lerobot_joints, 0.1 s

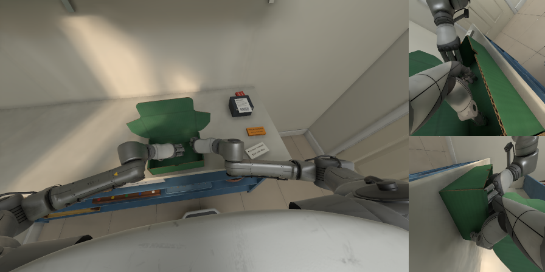R joints 22 42 -70 119 -8 -36 -8, 501 -37 848, 73 7 -68, -3 100 6, 5, tips 17 37 132, 23 56 132, 6 59 132, -11 61 132. L joints 23 51 -65 125 27 -41 -12, 464 111 817, 35 -1 -93, -10 99 -5, 92, tips 10 5 133, 23 -103 135, 7 -104 135, -11 -105 131. Torso joints 792. Base. Head -8 56. Camera 119 -12 1479, 55 -8 -83, -14 -99 0
{"right_j1.pos": 21.9, "right_j2.pos": 41.7, "right_j3.pos": -70.1, "right_j4.pos": 118.6, "right_j5.pos": -8.0, "right_j6.pos": -35.6, "right_j7.pos": -7.8, "right_grip.pos": 4, "right_thumb_x.pos": 16.5, "right_thumb_y.pos": 36.7, "right_thumb_z.pos": 131.6, "right_index_x.pos": 23.5, "right_index_y.pos": 56.3, "right_index_z.pos": 131.8, "right_middle_x.pos": 6.4, "right_middle_y.pos": 58.6, "right_middle_z.pos": 132.5, "right_ring_x.pos": -11.4, "right_ring_y.pos": 61.5, "right_ring_z.pos": 131.5, "left_j1.pos": 22.6, "left_j2.pos": 51.5, "left_j3.pos": -65.1, "left_j4.pos": 125.0, "left_j5.pos": 27.5, "left_j6.pos": -41.2, "left_j7.pos": -11.5, "left_grip.pos": 89, "left_thumb_x.pos": 9.6, "left_thumb_y.pos": 4.7, "left_thumb_z.pos": 133.0, "left_index_x.pos": 22.8, "left_index_y.pos": -103.4, "left_index_z.pos": 135.1, "left_middle_x.pos": 6.6, "left_middle_y.pos": -103.9, "left_middle_z.pos": 135.4, "left_ring_x.pos": -11.4, "left_ring_y.pos": -105.5, "left_ring_z.pos": 131.5, "t1.pos": 792.0, "forward.pos": 0.0, "left.pos": 0.0, "turn_left.pos": 0.0, "pan.pos": -8.0, "tilt.pos": 56.1}

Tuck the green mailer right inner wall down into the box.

{"right_j1.pos": 22.8, "right_j2.pos": 40.7, "right_j3.pos": -71.5, "right_j4.pos": 117.6, "right_j5.pos": -9.2, "right_j6.pos": -38.3, "right_j7.pos": -9.2, "right_grip.pos": 0, "right_thumb_x.pos": 17.5, "right_thumb_y.pos": 57.1, "right_thumb_z.pos": 124.5, "right_index_x.pos": 22.7, "right_index_y.pos": 49.7, "right_index_z.pos": 129.1, "right_middle_x.pos": 6.4, "right_middle_y.pos": 57.4, "right_middle_z.pos": 132.2, "right_ring_x.pos": -11.4, "right_ring_y.pos": 60.2, "right_ring_z.pos": 131.4, "left_j1.pos": 22.4, "left_j2.pos": 50.9, "left_j3.pos": -65.4, "left_j4.pos": 123.8, "left_j5.pos": 27.4, "left_j6.pos": -41.2, "left_j7.pos": -11.5, "left_grip.pos": 86, "left_thumb_x.pos": 9.6, "left_thumb_y.pos": 1.5, "left_thumb_z.pos": 133.5, "left_index_x.pos": 24.3, "left_index_y.pos": -104.1, "left_index_z.pos": 135.2, "left_middle_x.pos": 6.6, "left_middle_y.pos": -104.1, "left_middle_z.pos": 135.4, "left_ring_x.pos": -11.3, "left_ring_y.pos": -105.7, "left_ring_z.pos": 131.5, "t1.pos": 790.8, "forward.pos": 0.0, "left.pos": 0.0, "turn_left.pos": 0.0, "pan.pos": -8.0, "tilt.pos": 55.9}
